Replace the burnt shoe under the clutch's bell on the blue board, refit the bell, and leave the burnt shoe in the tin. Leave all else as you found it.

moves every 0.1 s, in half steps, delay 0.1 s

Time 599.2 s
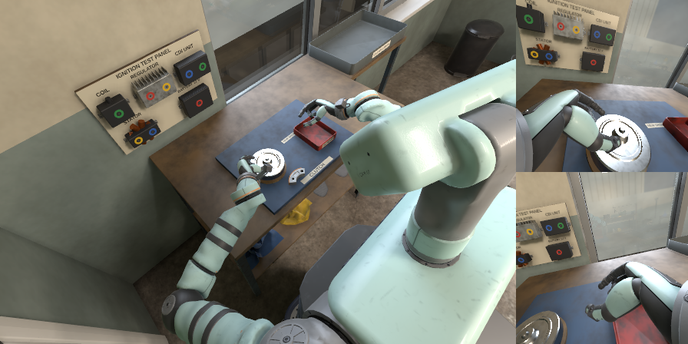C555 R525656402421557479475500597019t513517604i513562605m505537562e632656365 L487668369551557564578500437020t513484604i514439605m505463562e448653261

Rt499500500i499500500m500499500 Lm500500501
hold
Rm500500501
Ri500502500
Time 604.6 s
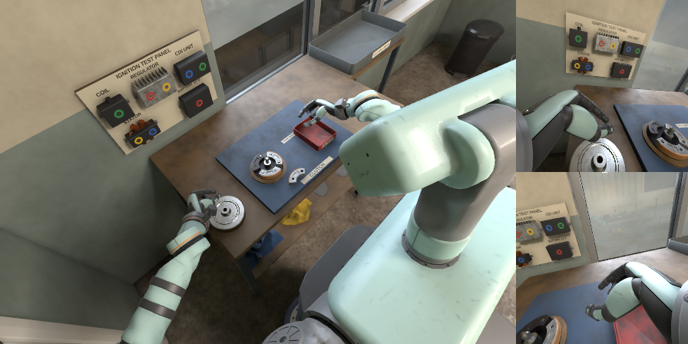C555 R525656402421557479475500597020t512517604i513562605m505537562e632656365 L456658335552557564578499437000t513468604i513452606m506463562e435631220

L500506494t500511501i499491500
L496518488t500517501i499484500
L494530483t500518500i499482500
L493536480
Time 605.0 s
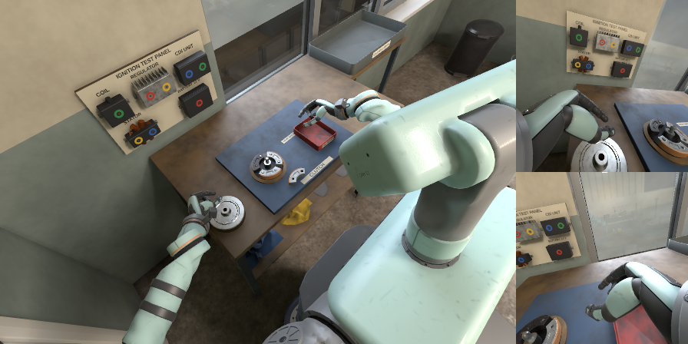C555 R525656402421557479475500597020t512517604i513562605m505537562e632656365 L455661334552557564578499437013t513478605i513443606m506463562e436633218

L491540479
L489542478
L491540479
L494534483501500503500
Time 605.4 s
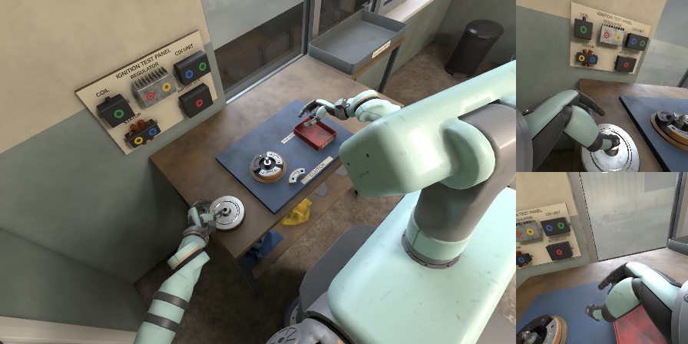C555 R525656402421557479475500597020t512517604i513562605m505537562e632656365 L453670329552557564578499437027t512488604i512433605m506463562e438637214

L495524485
L498516488
L499508493
hold
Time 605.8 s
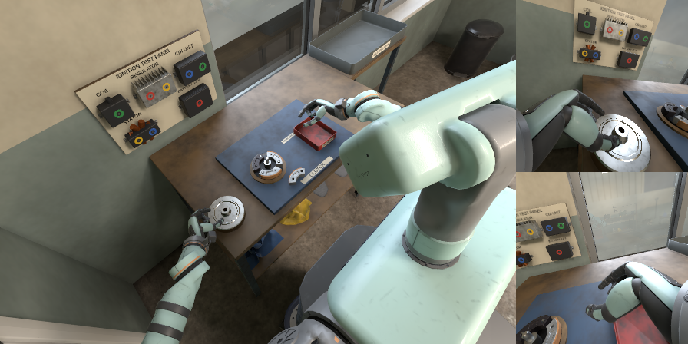C555 R525656402421557479475500597020t512517604i513562605m505537562e632656365 L452676327551557564578500437027t512488604i512433605m506463562e440639212

hold
hold
hold
L510508513
L520520525500498500500
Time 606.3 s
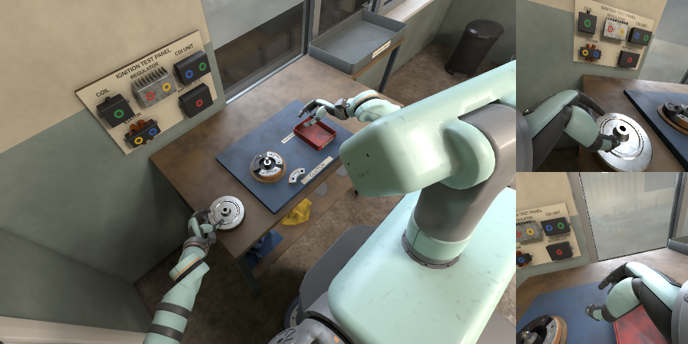C555 R525656402421557479475500597020t512517604i513562605m505537562e632656365 L452676327551557564578500437027t512488604i512433605m506463562e440639212

L522522526
L520518521
L517516517
L514514514
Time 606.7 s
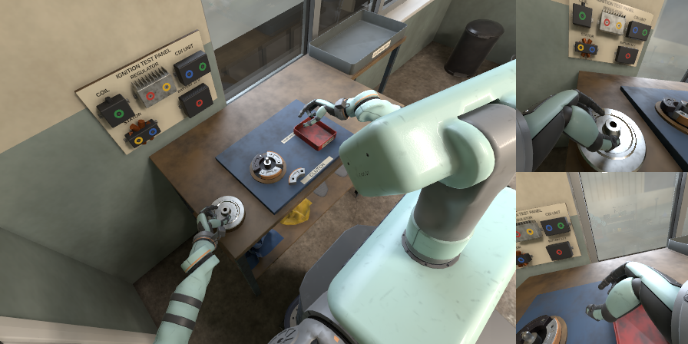C555 R525656402421557479475500597020t512517604i513562605m505537562e632656365 L457682333551557564578500438027t512488604i512433605m506463562e443648218

L508506507
hold
L501498498
hold
Lt500496500i500503500
Lt500494500i500505500
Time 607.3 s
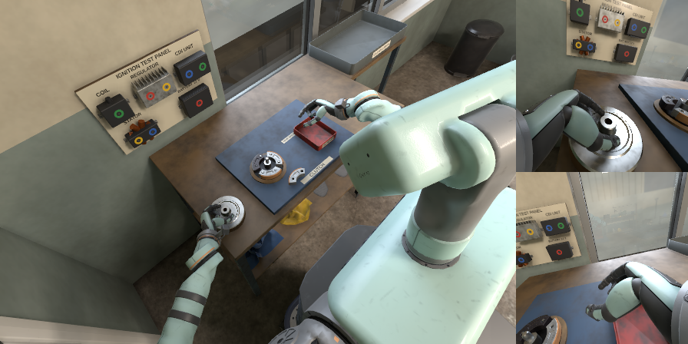C555 R525656402421557479475500597020t512517604i513562605m505537562e632656365 L458683334551557564578500438027t513488604i512433605m506463562e444650219

Li500505500
Lt500495500i500506500
Lt500496500i500506500
Lt500496500i500506500
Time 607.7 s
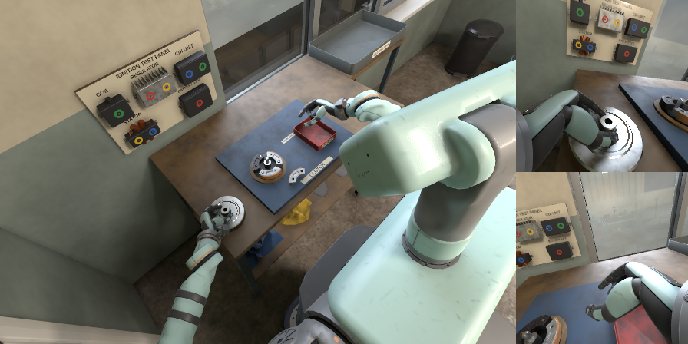C555 R525656402421557479475500597020t512517604i513562605m505537562e632656365 L458683334551557564578500438017t513481604i513440606m506463562e444650219

Lt499496500i500506500
Lt499496500i500506500
Lt500495499i501507498
Lt501484495i502518494m500500498
Lt502474490i504526488m500500497
Lt501482494i503519493
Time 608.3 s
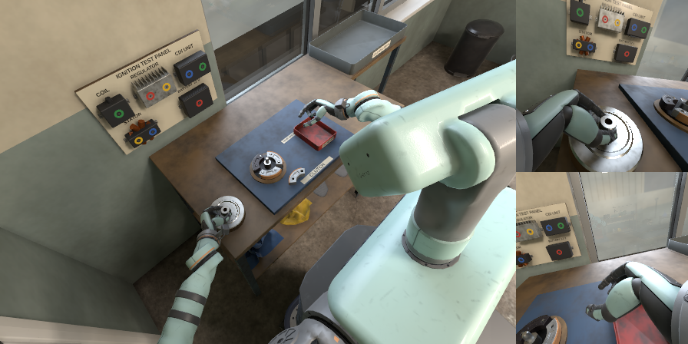C555 R525656402421557479475500597020t512517604i513562605m505537562e632656365 L458683334551557564578500438012t513479604i513445605m506463561e444650219

L501494498t501486496i502515495m500500497
L501482498t500485496i500516495m500500497e488482504
L501470498t501481494i502519493e485476505
L501462498t504478493i504522492m500500497e486478503
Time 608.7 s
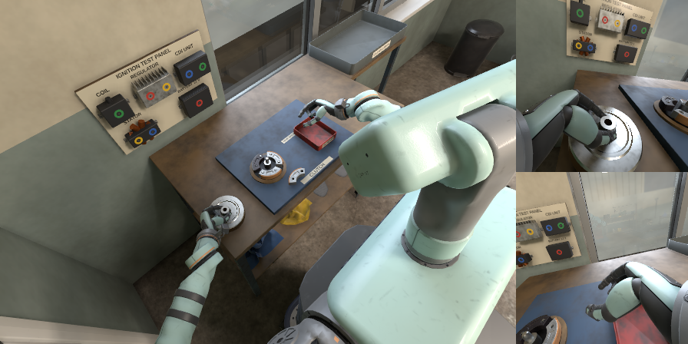C555 R525656402421557479475500597020t512517604i513562605m505537562e632656365 L457682334551557564579500438012t512479604i512445605m506463558e443649219

L501458496t505475491i505524490e488478502
L501450496t506472490i505527488m500500498
L501438498t506471489i505528487m500500498
L501432498t505471488m500500498
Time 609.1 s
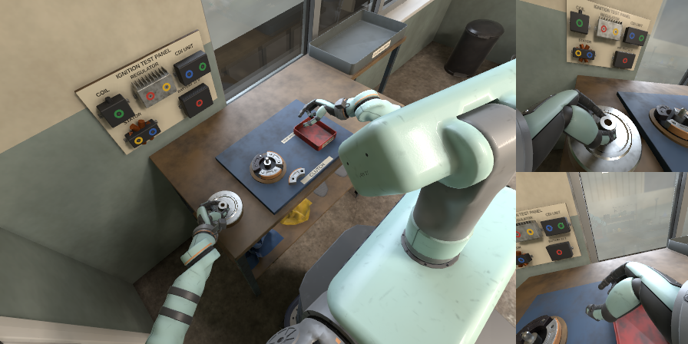C555 R525656402421557479475500597020t512517604i513562605m505537562e632656365 L457672334551557564578500438012t512479604i512445605m506463555e440644219

L503432499
L503444499
L502460501
L504476500
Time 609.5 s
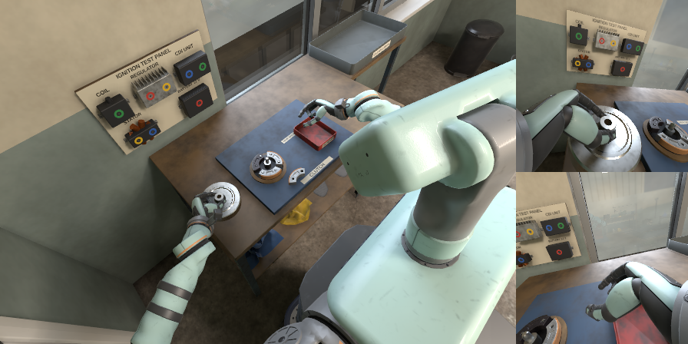C555 R525656402421557479475500597020t512517604i513562605m505537562e632656365 L458660335551557564578500438011t512478604i512445605m506463553e436635220

hold
L501494498
hold
hold
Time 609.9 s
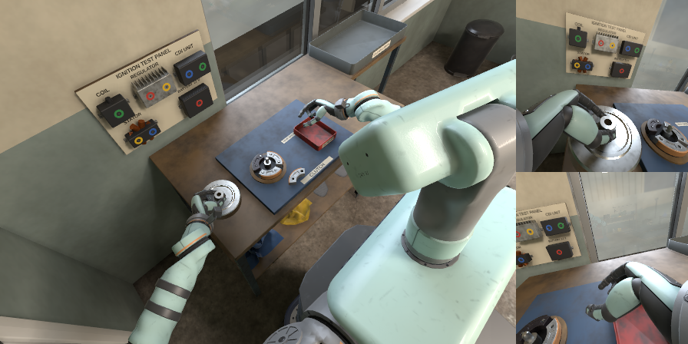C555 R525656402421557479475500597020t512517604i513562605m505537562e632656365 L458659335551557564578500438011t512478604i512445605m506463553e436635220

R490500494501492498500
R475502488501482498500
R464506481501472498500
R455506478503466497500
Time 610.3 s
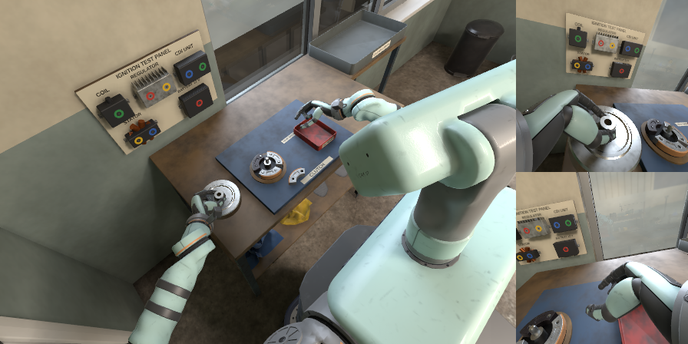C555 R519657400425558470463500593020t512517604i513562605m505537562e629654369 L458659335551557564578500438011t512478604i512445605m506463553e436635220

R451506478503464497500
R449506476501464496500 Lt506472488m500499499
R449506476503464497500
R449508476503462497500
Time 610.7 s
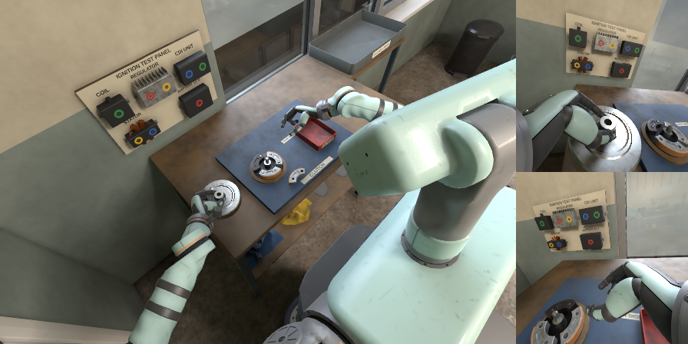C555 R508660394437561452439500579020t512517604i513562605m505537562e620650377 L458659335551557564578500438012t513478604i512445605m506462553e436635220

R448508475503462497500e433502523
R448506473503462497500e426506518
R448506473503462497500e422506516
R448508473505464498500
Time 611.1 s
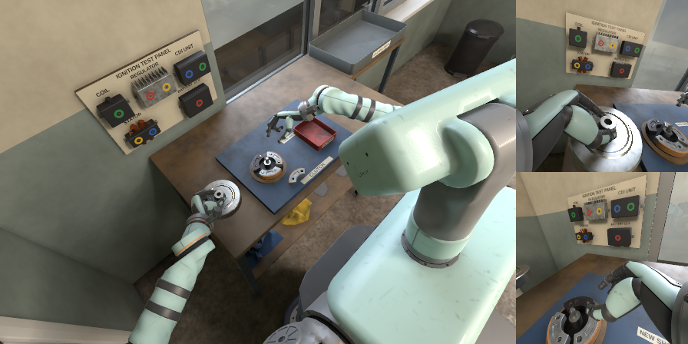C555 R497662389455564437419500558020t512517604i513562605m505537562e605651381 L458659335551557564578500438012t513478604i512445605m506462553e436635220

R446508474505464498500
R448508475505464498500
R454514475505466498500
R461522478503472497500
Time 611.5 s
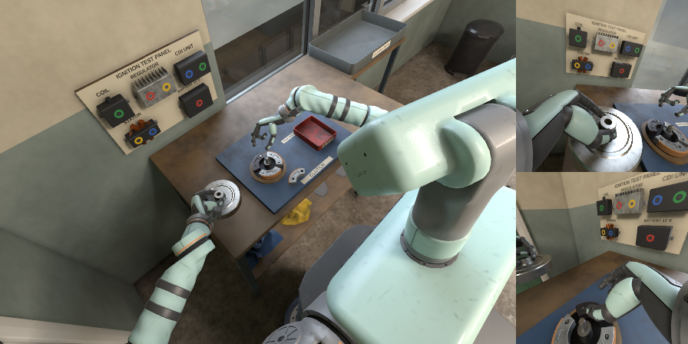C555 R486666383475567430406500533020t512517604i513562605m505537562e588650383 L458659335551557564578500438012t513478604i512445605m506462553e436635220

R475530486503484499500
R491532494502494501500
R501520498
R503504497500500500500
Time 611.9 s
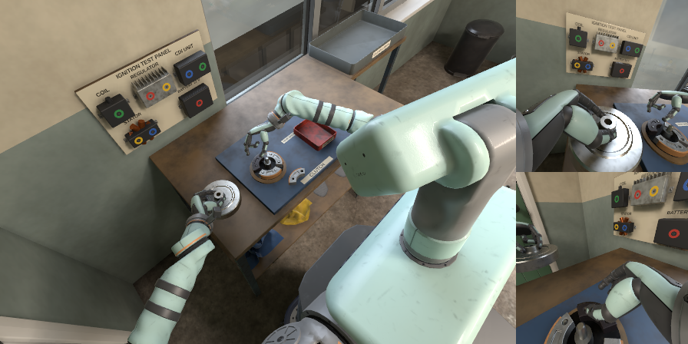C555 R482672381481567429403500525020t512517604i513562605m505537562e582652381 L458659335551557564578500438012t513478604i512445605m506462553e436635220

R503498499
hold
hold
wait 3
R504496500
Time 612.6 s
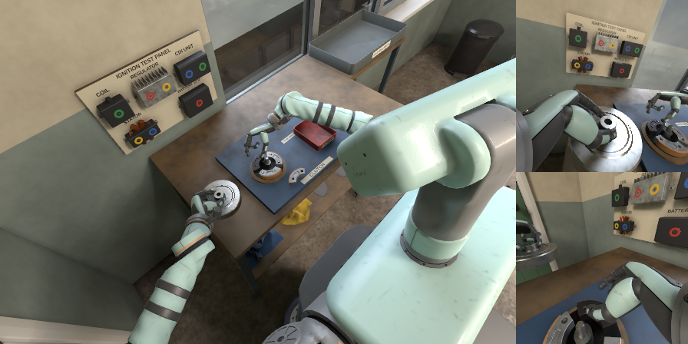C555 R482672381481567428403500526020t512517604i513562605m505537562e581652381 L458659335551557564578500438012t513478604i512445605m506462553e436635220

hold
hold
hold
R505512498
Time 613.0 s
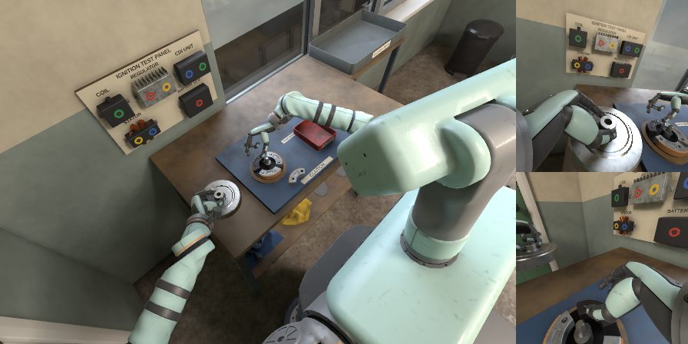C555 R483672381481567428403500526020t512517604i513562605m505537562e582652381 L458659335551557564578500438012t513478604i512445605m506462553e436635220

R508526497
R505526498502500501500
R503522499
R503520497
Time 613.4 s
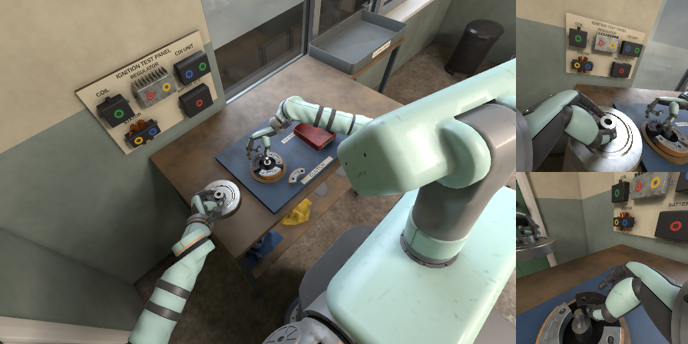C555 R483678381481568429403500526019t513518604i513562605m505537562e582655379 L458659335551557564578500438012t513478604i512445605m506462553e436635220

R503518497
hold
Rt500498501
R503498499t500497501
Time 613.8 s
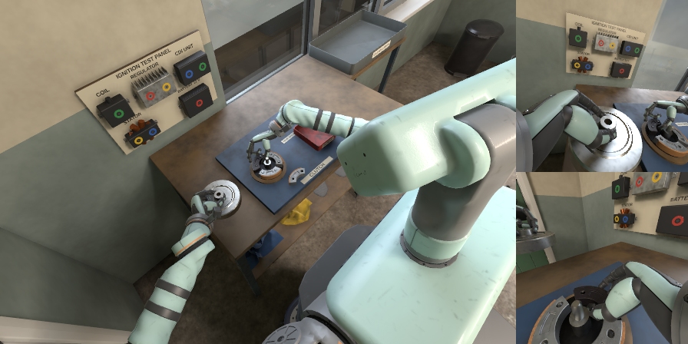C555 R483681381481568429403500526018t512518604i513562605m505537562e582656378 L458659335551557564578500438012t513478604i512445605m506462553e436635220

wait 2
Rt500502500i500498500
Rt500505500i500496500
hold
Rt500505500i500496500
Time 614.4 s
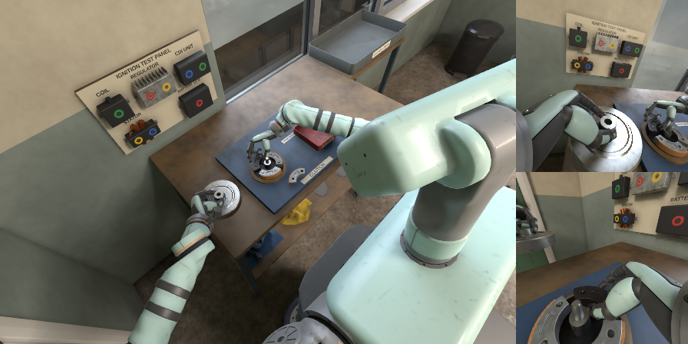C555 R483681381481568429403500526015t513520605i513560605m506536562e582656378 L458659335551557564578500438012t513478604i512445605m506462553e436635220

Rt500500499i500496500
Rt500500499i500496500
Rt500503499i500499500
Rt501510498i501493498m500500499
Rt501516496i502487496m500500497
Rt501517495i502485495
R503494499t501512497i501491497m500500497
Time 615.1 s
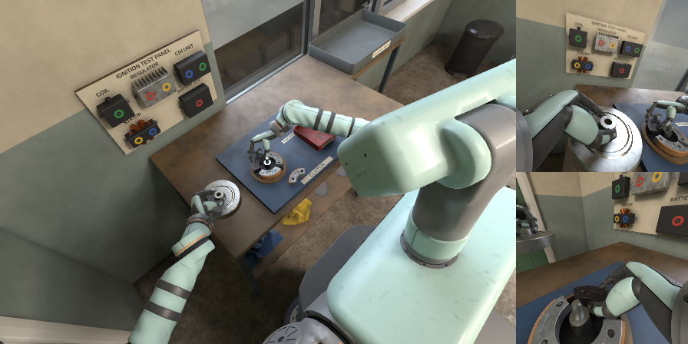C555 R483681381481568429403500526011t513523604i513556605m506537560e582656378 L458659335551557564578500438012t513478604i512445605m506462553e436635220

R503484499t501507499i501495499m500500497
R503472499
R503466499t501508498i501492498m500500497
R503462497t501506499i501493499
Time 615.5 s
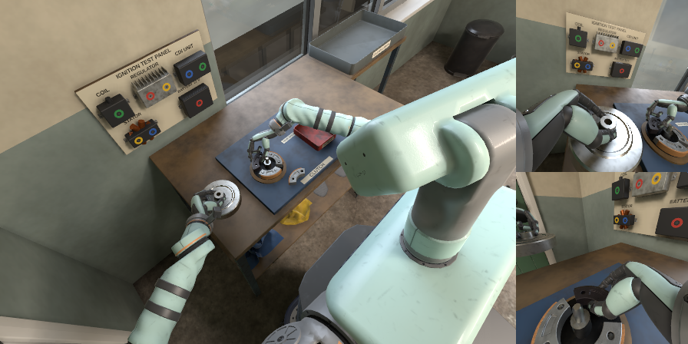C555 R483678381481568429403500526011t513523604i513557605m506537557e582654379 L458659335551557564578500438012t513478604i512445605m506462553e436635220

R503450499t501507498i501492498m500500498
R509442504t501509498i501491498m500500498
R536450519500504500500t501511497i501489497m500501498
R565468537500506500500t502512497i502488497
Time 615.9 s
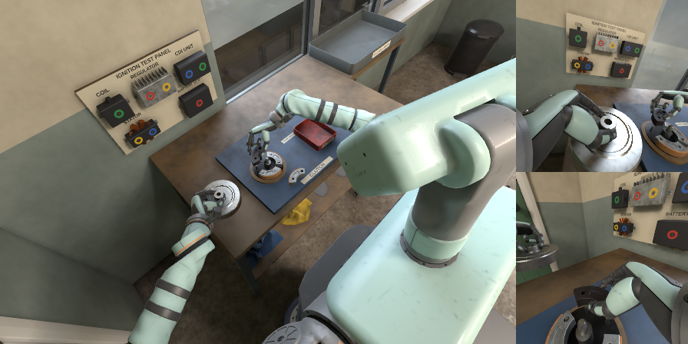C555 R485668382481568429403500526011t512523604i513557605m506537554e586650383 L458659335551557564578500438012t513478604i512445605m506462553e436635220

R583484546497506501500t502514496i502486496
R586494549497508501500t502515495i502485495
R588498550500508500500
R588500550500506500500
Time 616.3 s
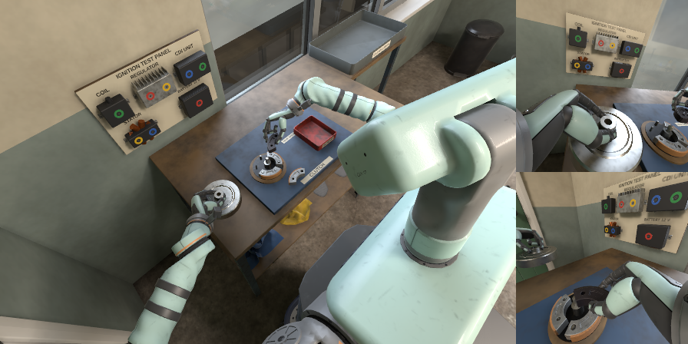C555 R502666393476567430405500532011t512524604i512556605m506538553e602648384 L458659335551557564578500438012t513478604i512445605m506462553e436635220

R588500550500506500500t503515496
R588500550500508500500
R586500549500508500500
R584502549500508500500
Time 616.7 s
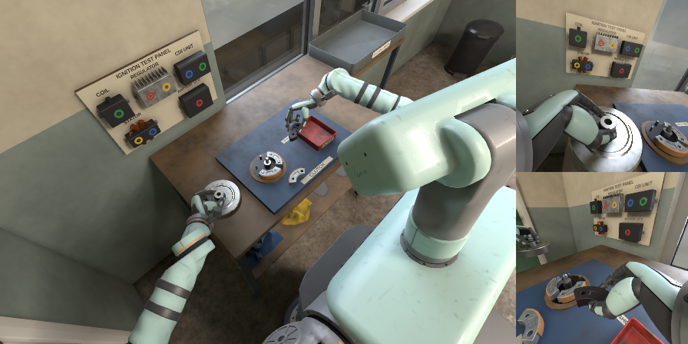C555 R521666404472568432407499538011t512523604i512556605m506538553e615645382 L458659335551557564578500438012t513478604i512445605m506462553e436635220

R575510543501506498500
R561516535501504498500
R536524519
R515528506500502500500
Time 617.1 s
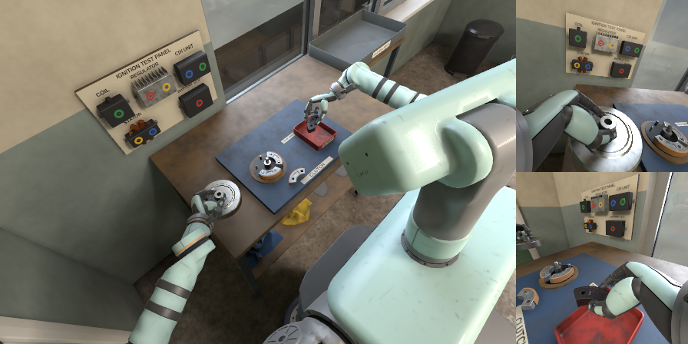C555 R536670413469568433409500542011t513523604i512556605m506538553e621644380 L458659335551557564578500438012t513478604i512445605m506462553e436635220

R504516500
hold
hold
hold
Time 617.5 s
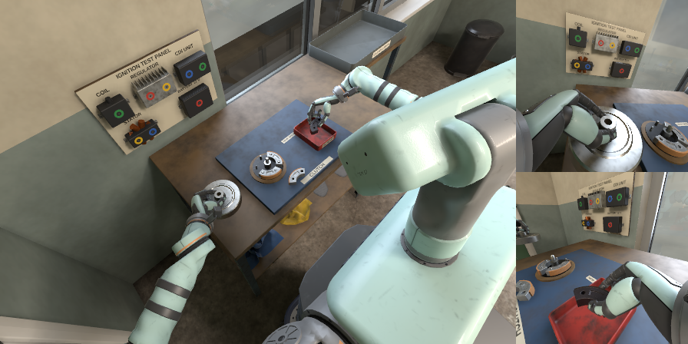C555 R537673414469568433409500542011t513523604i512556605m506538553e621646379 L458659335551557564578500438012t513478604i512445605m506462553e436635220

hold
hold
R499496497
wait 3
R501512496
R502530494
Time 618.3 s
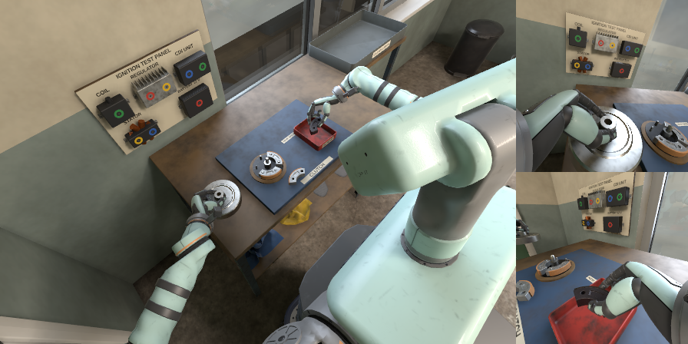C555 R537674414469568433409500542011t513523604i512556605m506538553e620646379 L458659335551557564578500438012t513478604i512445605m506462552e436635220

R501532496
R501526496
R501520496
R501514496
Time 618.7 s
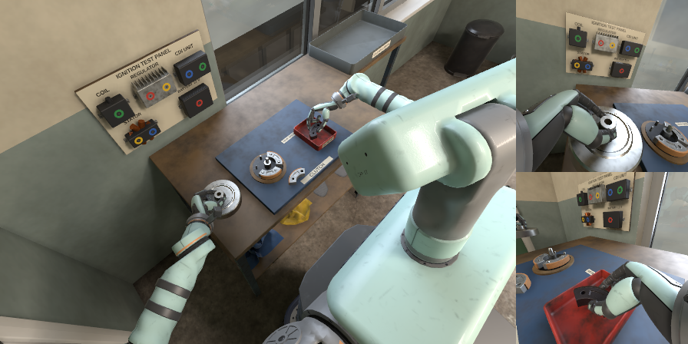C555 R537681413469568433409500542011t513523604i512556605m506538553e619650378 L458659335551557564578500438012t513478604i512445605m506462552e436635220

R501506498
hold
hold
hold
